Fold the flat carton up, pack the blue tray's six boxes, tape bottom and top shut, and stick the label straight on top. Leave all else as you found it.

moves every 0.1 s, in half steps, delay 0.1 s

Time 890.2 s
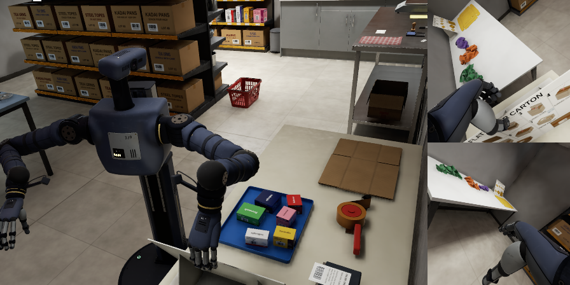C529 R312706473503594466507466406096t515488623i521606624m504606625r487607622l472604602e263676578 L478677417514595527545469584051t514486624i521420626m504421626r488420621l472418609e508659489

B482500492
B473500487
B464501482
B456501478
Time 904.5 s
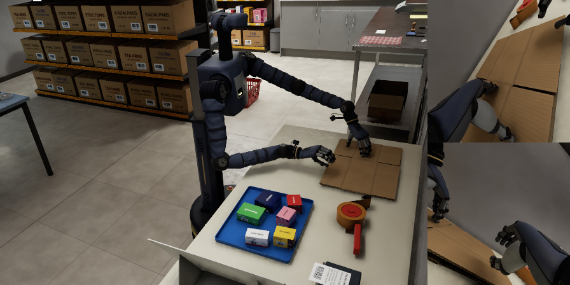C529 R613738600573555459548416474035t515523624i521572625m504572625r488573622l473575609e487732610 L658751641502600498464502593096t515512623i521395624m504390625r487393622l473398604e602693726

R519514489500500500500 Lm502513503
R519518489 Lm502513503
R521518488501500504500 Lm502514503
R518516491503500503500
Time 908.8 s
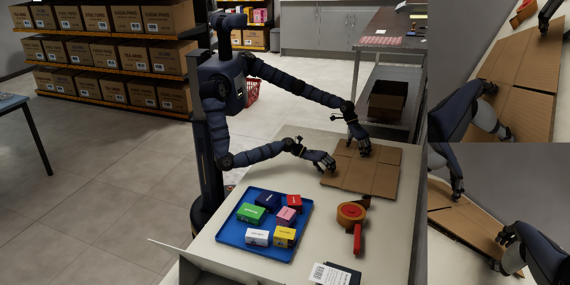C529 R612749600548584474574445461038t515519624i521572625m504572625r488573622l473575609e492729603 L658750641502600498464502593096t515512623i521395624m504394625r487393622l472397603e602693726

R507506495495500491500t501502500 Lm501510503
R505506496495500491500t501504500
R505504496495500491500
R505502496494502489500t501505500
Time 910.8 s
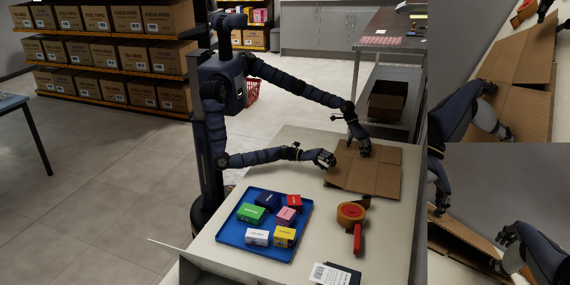C529 R614740598572557460550418473037t513520624i521572625m504572625r488573622l473575609e487733612 L658750641502600498464503593096t515512623i521395624m503392625r487393622l472397603e602693726

R524492491 Lm503513502
R526506489500500500500t504510499
R526512489 Lm504514502
R524514489501500502500t502509498 Lm504515503
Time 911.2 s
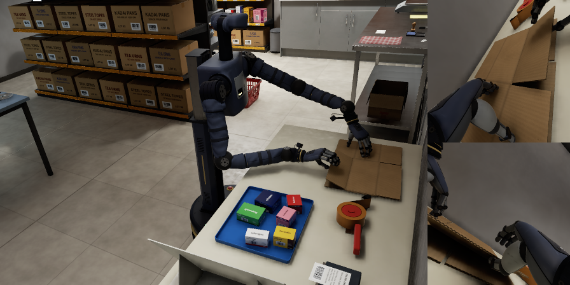C529 R618741596573555460549417474035t517522624i521572625m504572625r488573622l473575609e491733612 L658750641502600498464503593096t515512623i521395624m504392625r487393622l472397603e602693726

R516508492
Rt501508499
Lm502514502
Rt500506499
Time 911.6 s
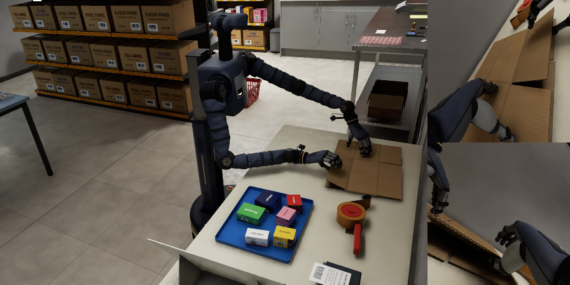C529 R619742595573556460549417474034t517523624i521572625m504572625r488573622l473575609e492733612 L658750641502600498464503593096t515512623i521395624m505392625r487393622l472397603e602693726

R506498498t499503500i500497500m500496500r500496500l500496500 Lm502515502
R507496495500498500500t499500500i500496500m500495500r500495500l500495500
R509496490500494500500t499500500i500496500m500495500r500495500l500495500
R510494486500494500500i500496500m500495500r500496500l500495500
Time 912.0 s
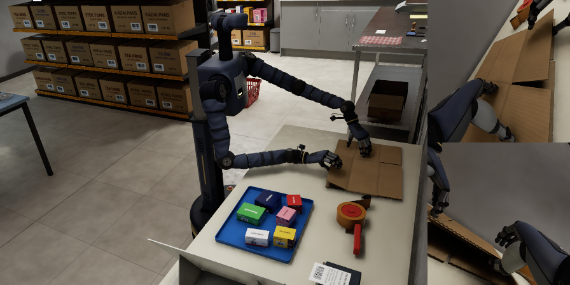C529 R620742595573556462550417475034t516519625i521569625m504568625r488568622l473570609e492732611 L658750641502600498464503593096t515512623i521395624m505394625r487393622l472397603e602693726

R510496486500494500500t499502500i500496500r500497500 Lm501513503
R510496486499494498500t500507499i500499500m500500499r500496500l500496500
R508496487499494498500t501520496i500495498m500498498 Lm500511503
R507496491t502533491i500489496m500495498
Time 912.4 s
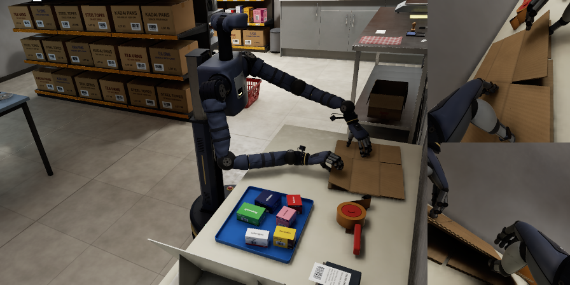C529 R621742593575556465551417477030t516520624i521565625m504565624r488563622l472565609e493731609 L658750641502600498464503593096t515512623i521395624m505395625r487393622l472397603e602693726

Rt503539486i499485495m500492498 Lm499512502
Rm500494498
Rt502521491i500493499m500493499r500495500l500495500
Rt498487505i501512505m500503503r500497500l500498500 Lm500511503
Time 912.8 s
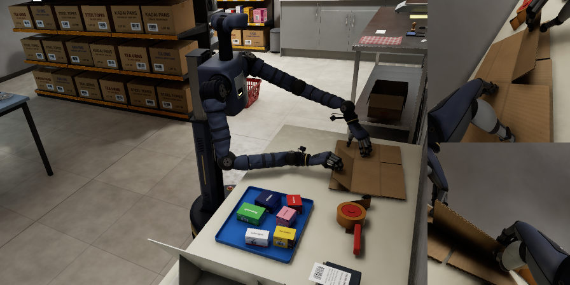C529 R622742592575556465551417477000t517541620i520554621m504557622r488562622l472565609e493731608 L658750640502600498464503593096t515512623i521395624m504395625r487393622l472397603e602693726

Rt498488504i501511504m500501503r500495500l500495500
Rt499504500i500503501m500502501r500498500l500497500 Lm500511502
Rt502528491i499488496m500496498 Lm500511502
Rt504541482i499481493m500493496
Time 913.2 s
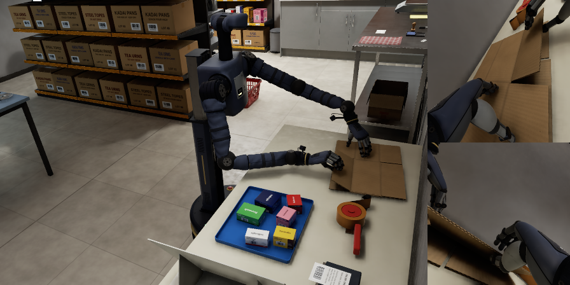C529 R622741592575556465551417477014t516530625i521561625m504558624r488557622l472559609e493731608 L658750641502600498465503593096t515512623i521395624m504394626r487393622l472397603e602693726

Rt504534483
R502498499t503529485i500488495m501494498r500497500l500498500
Rt503528486
Rt503528485i499487494m500493497r500497500l500497500
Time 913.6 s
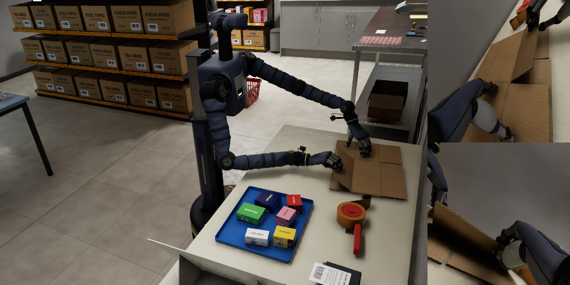C529 R622741592575556465551417477000t516541622i521554623m505555623r488556622l472558609e493731608 L658750640502600498465503593096t515512623i521395624m504394625r487393622l472397603e602693726

Rt503529484i498486494m500492497r501494498
Rt503530484 Lm500510502
Rl501498499
Rl501498499
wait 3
R502498499
hold
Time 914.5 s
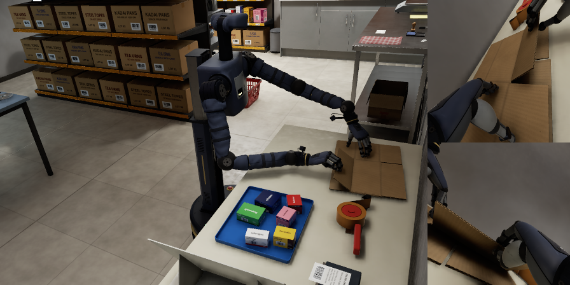C529 R622741592575556465551417477000t516540623i520553623m504554624r488554622l472555609e493731608 L658750640501600498465503593096t515512623i521395624m504394625r487393622l472397603e602693726

hold
R502496499507502512500e503494486
R502494499513502525500 Lm500510502
R504492499515500531500
R506492498515500531500
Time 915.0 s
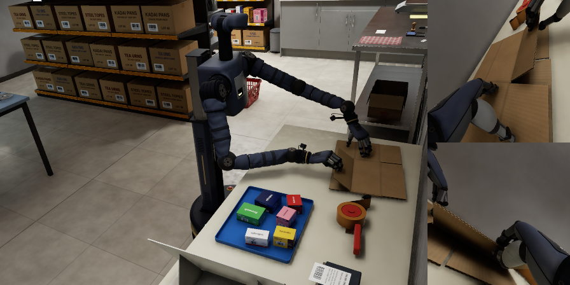C529 R622741592568566468560425472000t516540623i520552623m504554624r488554622l473555609e495728602 L658750640501600498465503593096t515512623i521395624m504394625r487393622l472397603e602693726

R511488494515500531500 Lm500509502
R514486493513500531500
R518486491513500531500t504532482i500488494m500494497
R521486488516500532500
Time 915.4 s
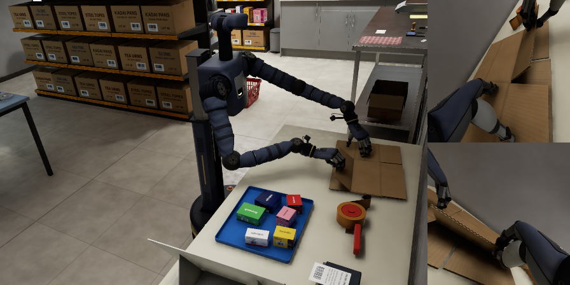C529 R623740592554581475573441467000t516540623i520552623m504553623r488554622l473554608e500722594 L658750641501600498465503593096t515512623i521395624m504394625r487393622l472397603e602693726

R521484488516502532500
R520486491515502529500
R514492493509500518500
R507496495505500507500
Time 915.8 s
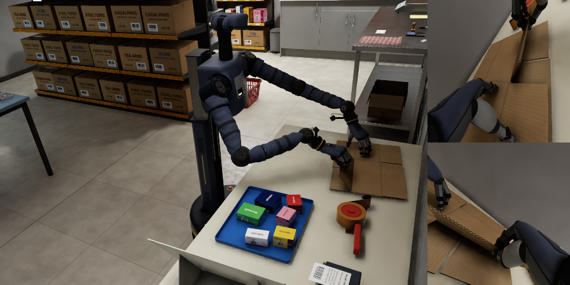C529 R626737590534593484584462462000t516539623i519552623m504554623r488554622l473554608e511714589 L658750641501600498465503593096t515512623i521395624m504393625r487393622l472397603e602693726

hold
Rr500497499 Lm501511502
L495518510510498505500
L487488511508486505500
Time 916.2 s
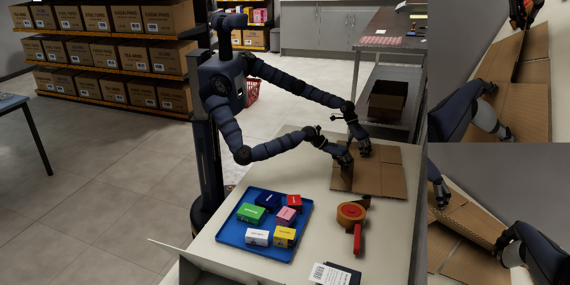C529 R627737590531594485586465462000t516539623i519552623m504554623r488554622l473554608e513713589 L658750641501600498464502593096t515512623i521395624m504393625r487393622l472397603e602693726

L474460516506476504500
L445466524498478501500
L415492535492486495500m500497500
L400516541487492494500m499492499
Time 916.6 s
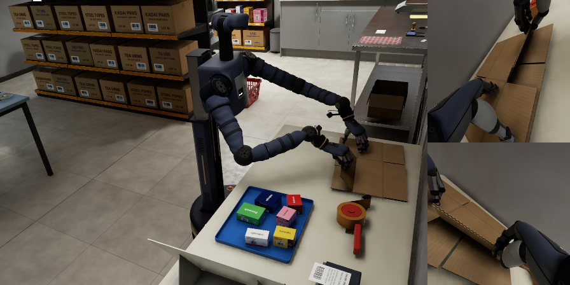C529 R627737590532594485585465461000t516540623i519553623m504554623r488554622l473554608e513713588 L649745645502600498452503587096t515512623i521395624m505403627r487393622l472397603e601697742

L397524539485496493500m499491499
L399526539487496492500
L399526539487496492500m500498499
L399526539485496493500m500500499
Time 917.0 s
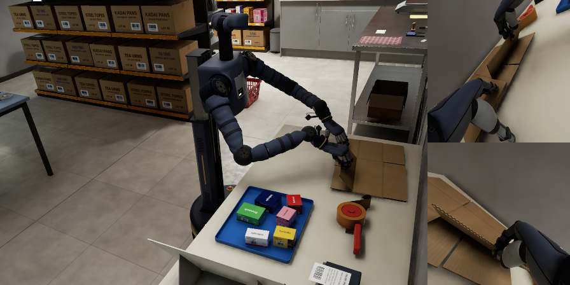C529 R627737590532594485585465461000t516540623i519553623m504554623r488554622l473554608e512713588 L628750653509599487448516584096t515512623i521395624m504393626r487393622l472397603e592708760

L405526539487496494500
L439524526492498496500
L474526511t506502500
Lt510505499
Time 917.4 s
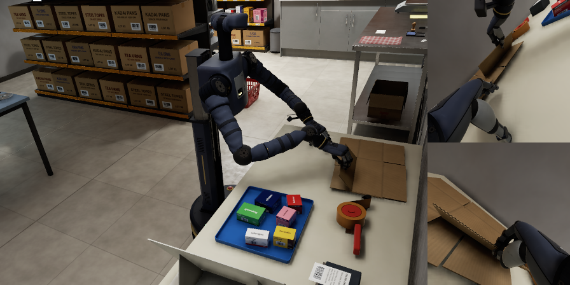C529 R626736590532594485585465461000t516540623i519553623m504554623r488554622l473554608e512713589 L613750658514597480448525582096t507507624i521395624m504394625r487393622l472397603e584713768

Lt512507499
Lt508505499i500499500
Lt523495502i501493497m500497500
Lt554467497i502480490m500488498r499493497l498497498
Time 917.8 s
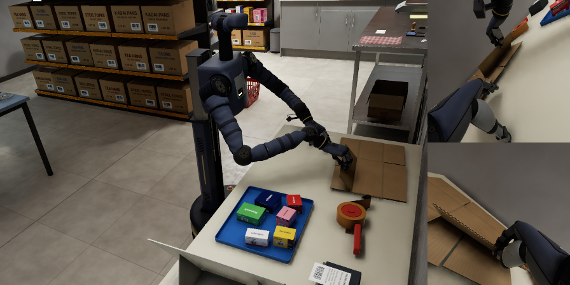C529 R627737590532594485585465461000t516540623i519553623m504554623r488554622l473554608e512713589 L613750658513597481448523582096t508508624i521395624m504394625r487393622l472397603e585712768

R502502499 Lt568436481i504473483m500467489r498479491l496495497
Lt550412461i504472477m501467486r497474487l492487491
Lt499419454i503482483m501474484r496475482l490483485
Lm500486489r497485487l492487487
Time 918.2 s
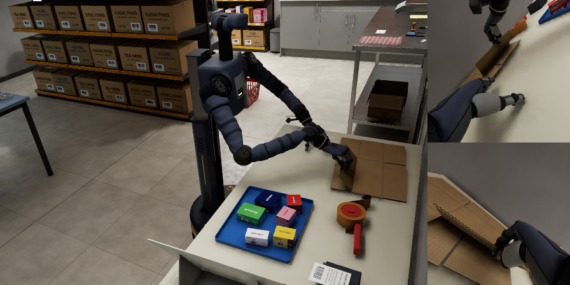C529 R627737590532594485585465461000t516540623i519553623m504554623r488553622l473554608e512713589 L612754658513597480448523582056t578433597i525364606m504359613r485368610l466388597e583714768

Lt486479485m500491492r498490490l496495494
Lt491492495m500496495l498497496
L502502495500500500500t494496499
L501508468500502500500t495498501
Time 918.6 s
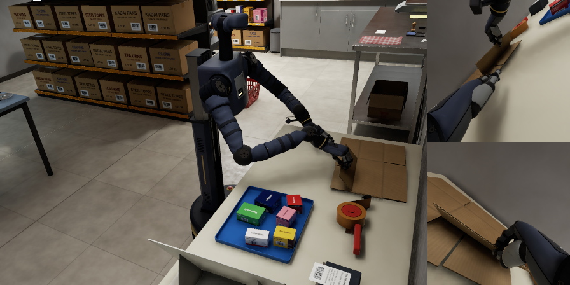C529 R627737590532594485585465461000t516540623i519553623m504554623r488553622l473554608e512713589 L612754659513597479448524582030t560398574i526360601m504347603r482355598l460379587e583714768

L500514441500506500500t498499500e513508442
L501516427500506500500
Ri501486494r500498499 L506518428500504500500
L510528441500504500500t499500500
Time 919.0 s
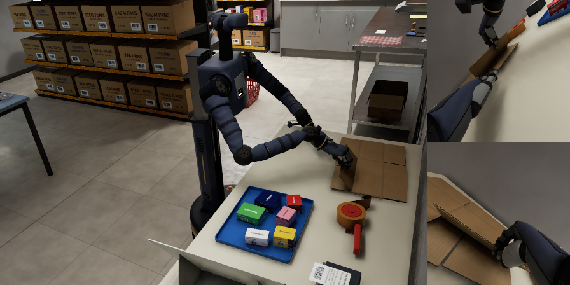C529 R627737590532594485585465461000t516540623i519553623m504554623r488553622l473554608e512713589 L613757646512597479450524583028t556396574i526360601m504347602r482355598l460377585e585716754

L517534458
Ri498488494r500499500 L513534478
L507532491
L504532499
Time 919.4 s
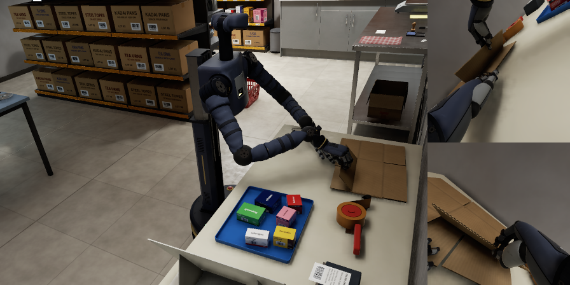C529 R627737590532594485585465461000t517540623i522553623m504554623r487554622l473554608e512713589 L615763638512597479452524584028t555396574i526360601m504347602r482355598l460377585e585717748

L503530501m500501502
L501524502m500501502
Li501498497r501500500
Li501498497m500503504l500503503
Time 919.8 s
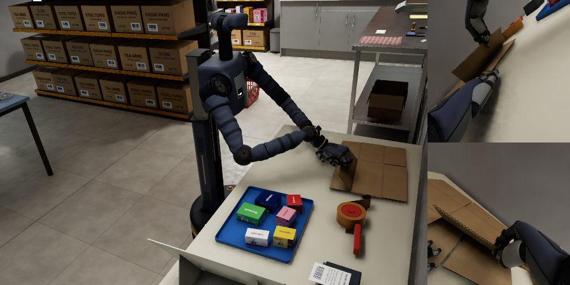C529 R627737590532594485585465461000t517540623i521553623m504554623r487554622l473554608e513713589 L616766637514596477452527584030t555396574i526358599m504344599r482354596l460375583e583719748

Li501498496r500501501l500503504
R501492502 Li501498496m500503504r500501501
R504464505e511484490 Li501497496m500503503r500502502l499504505
R506430511e521476486 Li501498495m500503504
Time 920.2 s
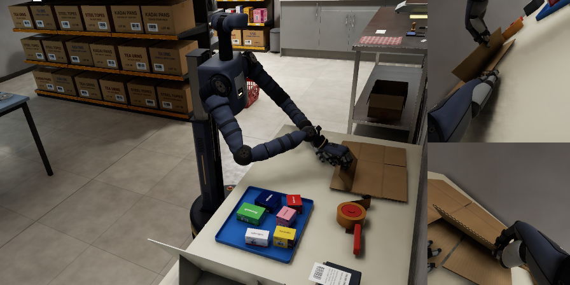C529 R627736590531594485585465461000t517540623i521553623m504554624r487554622l473554608e513712588 L616767637514596476453528583030t555396574i526358599m504344599r482354596l461375582e582719748

R509412520e531474491 Lm500503504r501502503l498506506
R513408529e537474497 Li500499497m501506507r502503503
R519410540e546474503 Li500501501l497506506
R520416544e550474509 Li500501502m502506506r502504505l498503503
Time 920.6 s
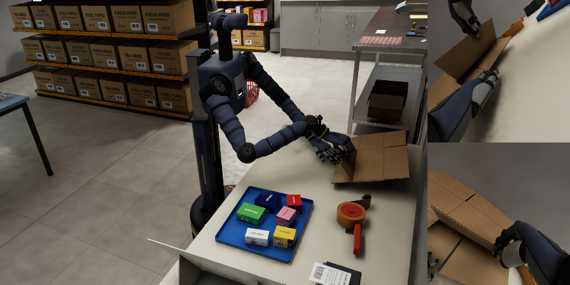C529 R629719594532594485585465461000t516540623i521553623m504554623r487554622l473554608e521707587 L616767637515596476452528583031t555396574i527356594m504344599r482353594l460379587e582719748

R520430544t502530483i499485493r501495498e550476516 Lm500507507r501504504l501498498
R523436551e553476523 Lr500504505l501497497
R526444559t501530484i500484493r500498499e555476529 Li500500501r500505505
R529450564e557474533
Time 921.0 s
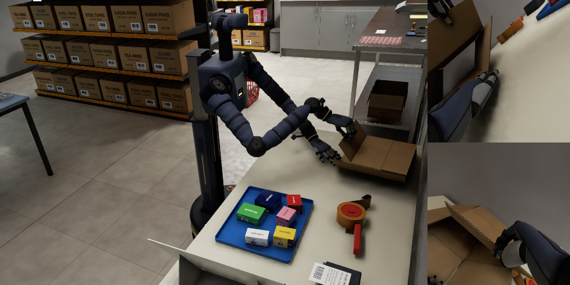C529 R633704604532594485585465461000t517541623i519554623m504554623r488551621l473554608e532702592 L616767637514596476452528583031t555396574i527357596m505344599r483354596l460378586e582719748

R531456568e556474537 Lm499507507r500505506
R532462571e554476542 L498512501m499507508
R533470573e551476547 L491512488m499506507r500505506
R534478577t500530483i498485493r501500500e548478551 L486512473
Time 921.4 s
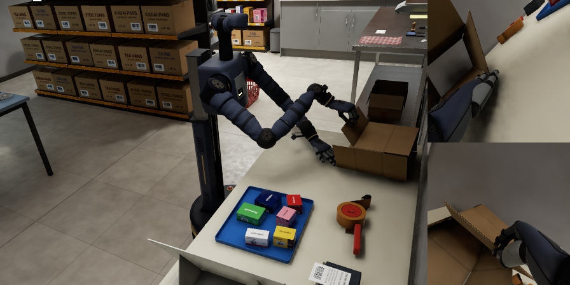C529 R640695619532594485585465461000t518541623i522555623m504554623r487551621l473554608e543696601 L616767637514596476452528583030t555396574i527357597m504345599r482354597l460378585e582719747

R534496577e541484553 L477514453m501508509
R533516573e532492554 L469514439
R531538568i499484493r500497499e523502551 L467514439m504508509r503505506
R528558560e514510546 L470514447m504508510r503505505
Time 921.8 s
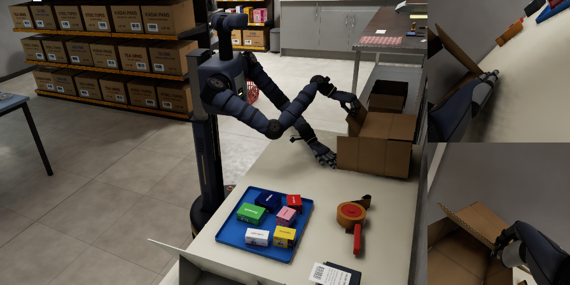C529 R646693633532593485585464461000t516541623i521554623m504555624r488554622l473554608e550694609 L613767629515596476451528582030t555396574i527357597m499346600r481355597l460378585e580721739

R525576552e509504531 L477512459m505507508r504505506
R523586541e510494516 L483514470m508506506
R520590525t504532484i499485494e509488507 L493514481m510506507r501503503
R516588515504504511500e510486505 L497516491m509505506
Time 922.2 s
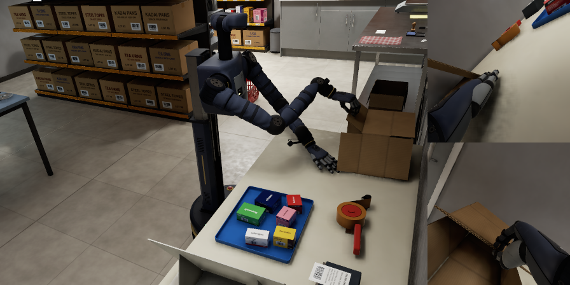C529 R652702649536592484584461463002t516539623i521555624m504557624r487555622l473554608e554692617 L608767620514596476451528583029t555396574i527357597m498348603r486356598l460378585e578722730

R514586510e511482507 Lm509505506r498503503
R514572510e512482510 Lm508505505r498504505
R508560505e508490510 L501514504m507507506r497505505
R509556501e503502509 Lm507507506r496505505
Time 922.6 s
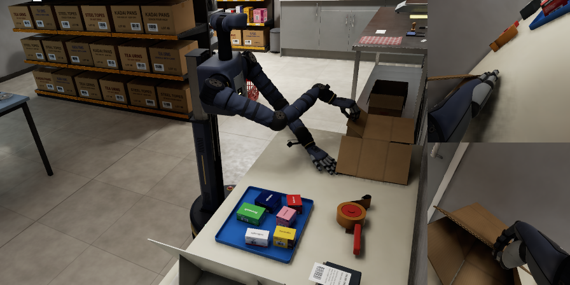C529 R654711653537591483583460462004t516538623i519556624m504558624r487555623l473554608e556687617 L607766619514596477452527583029t555396574i527357597m505347603r485355597l460378585e578721730

R511550500 Lm506505505
R509544495 L505516502m505505505r497504504
R501522478e498490482 Lm504505505
R493494458e495480462 Lm503505505
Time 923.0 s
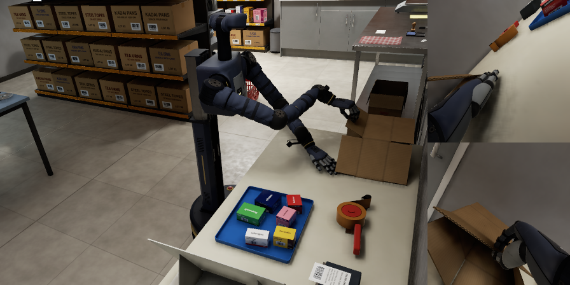C529 R654711653537591483583459463005t516537624i519556624m504558624r487555623l473554608e556686616 L607766619514596477452527583029t555396574i527357597m507347603r484355597l460378585e578721730

R483472440e489480451 Lm502505505r496504505
R475458430t503528485i500483492m501488495r501492496e485480446 L500514500m501505505r496505505
R471460425e480482444
R470466424e474486441 Lm500504505
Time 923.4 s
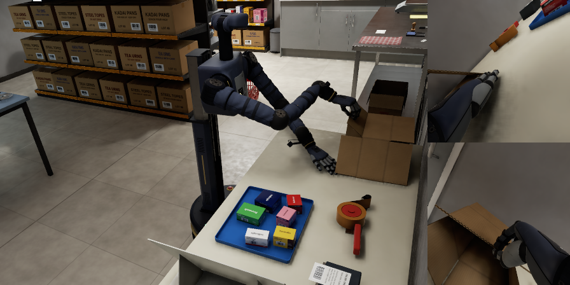C529 R650701643534593484585462462001t516541622i518556624m504558625r487555622l473554608e553682605 L608767619514596476452528584029t555396574i527357597m508347603r482355597l460378585e578721730

R470472424e471490443 Lm499504505r498505506
R469476426e467502450 Lm499504504r498506506
R468484422e463506452 Lm498504504r498506506
R467492421e458502447 Lm497503504
